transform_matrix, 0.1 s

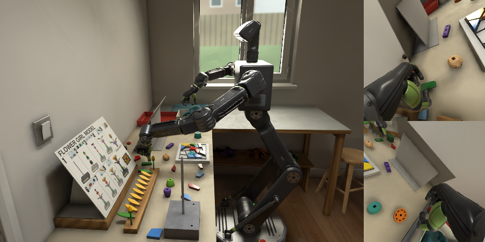R 396 -298 966, 1 0 -100, 95 32 1, 21, tips 16 21 107, 17 72 108, 6 43 74, -10 40 66, -22 39 60. L 582 233 807, -1 -1 -100, -44 90 0, 17, tips 17 -25 106, 17 -69 108, 6 -44 74, -10 -40 66, -21 -39 59. Base. Camera 249 1473 1438, 11 -94 -31, -99 -11 -2
right matrix: -0.319 0.948 0.006 0.396 0.948 0.319 0.003 -0.298 0.001 0.007 -1.000 0.966; gripper: 0.021; thumb: 0.016 0.021 0.107; index: 0.017 0.072 0.108; middle: 0.006 0.043 0.074; ring: -0.010 0.040 0.066; little: -0.022 0.039 0.060
left matrix: -0.898 -0.440 -0.006 0.582 -0.440 0.898 -0.006 0.233 0.008 -0.003 -1.000 0.807; gripper: 0.017; thumb: 0.017 -0.025 0.106; index: 0.017 -0.069 0.108; middle: 0.006 -0.044 0.074; ring: -0.010 -0.040 0.066; little: -0.021 -0.039 0.059
base: 0.000 0.000 0.000

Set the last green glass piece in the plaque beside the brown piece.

right matrix: -0.319 0.948 0.007 0.396 0.948 0.319 0.003 -0.299 0.001 0.007 -1.000 0.966; gripper: 0.022; thumb: 0.017 0.021 0.107; ring: -0.010 0.040 0.065; little: -0.021 0.039 0.059
left matrix: -0.930 -0.369 0.001 0.601 -0.369 0.930 -0.005 0.233 0.001 -0.005 -1.000 0.802; thumb: 0.016 -0.024 0.107; middle: 0.006 -0.043 0.074; ring: -0.010 -0.040 0.065
